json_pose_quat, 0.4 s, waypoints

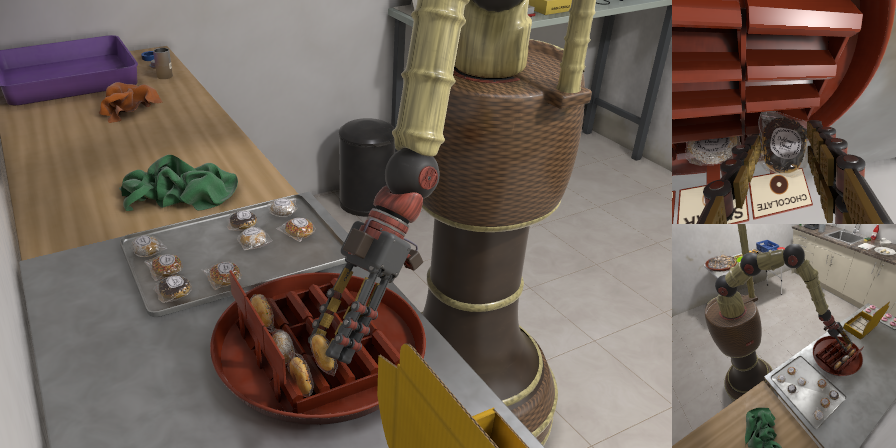R 657 505 80, 64 29 -71, -22 96 20, 46. Base. Camera 980 1226 778, -36 -77 -53, -90 43 -1
{"arm": {"position": [0.657, 0.505, 0.080], "rotation": [0.354, -0.066, 0.924, 0.133], "gripper": 0.046}, "base": [0.000, 0.000, 0.000]}

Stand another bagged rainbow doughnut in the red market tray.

{"arm": {"position": [0.656, 0.505, 0.066], "rotation": [0.329, -0.069, 0.932, 0.136], "gripper": 0.067}}
